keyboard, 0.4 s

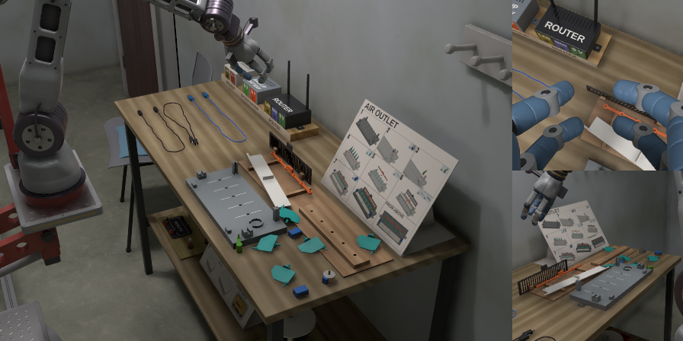R -6 699 1654, 39 81 43, 78 -5 -62, 33, tips 18 -27 146, 18 21 145, -18 21 145, -18 -21 145. Base. Camera 980, -1 52 85, 100 1 0

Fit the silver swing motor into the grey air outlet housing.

> d53 f29 s87 k1 e5 j3 z9 thumb 0 -1 0 index 0 4 1 middle 0 4 1 ring 0 -4 1
